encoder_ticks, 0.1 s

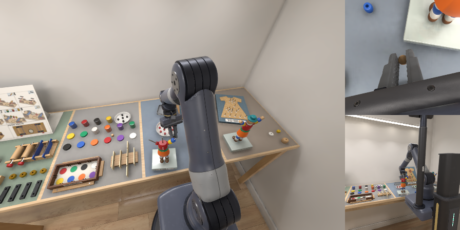R joints -7 43 87 1 78 -12, 412 46 78, -49 -4 -87, -29 95 11, 15. Torso joints 476. Base. Camera 19 138 700, 66 -14 -74, -21 -98 0
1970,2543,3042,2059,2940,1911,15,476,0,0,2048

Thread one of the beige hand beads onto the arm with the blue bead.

2010,2448,3064,2128,2976,1765,8,476,0,0,2048
